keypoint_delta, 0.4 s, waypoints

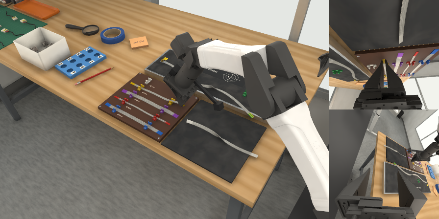R 442 559 630, -74 52 -42, -66 -50 56, 75. L 15 665 686, -40 87 29, -60 0 -80, 6. Camera 1498, -5 71 70, 100 7 0

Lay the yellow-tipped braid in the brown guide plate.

R500500500 L497501503511506497506506489
